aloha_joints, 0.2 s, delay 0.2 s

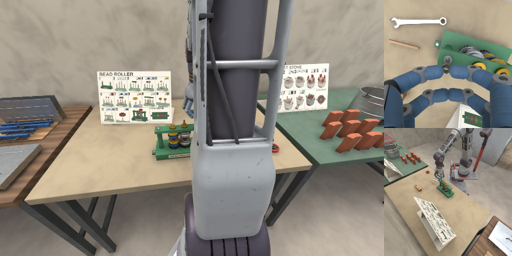R joints 51 11 116 0 52 -110, 580 -347 182, -1 0 -100, 52 86 0, 7, tips 19 -13 131, 18 10 131, -18 6 130, -18 -6 129. Torso joints 344. Head -56 37. Camera 283 118 530, 45 -66 -60, -82 -57 0
[0.896, 0.198, 2.033, -0.008, 0.914, -1.920, 0.06, 0.019, -0.013, 0.131, 0.018, 0.010, 0.131, -0.018, 0.006, 0.130, -0.018, -0.006, 0.129, 0.344, -0.969, 0.646]

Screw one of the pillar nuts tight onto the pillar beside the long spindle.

[0.892, 0.226, 2.054, -0.008, 0.864, -1.915, 0.00, 0.019, -0.005, 0.127, 0.018, -0.001, 0.125, -0.018, -0.002, 0.125, -0.018, 0.002, 0.125, 0.344, -0.966, 0.646]
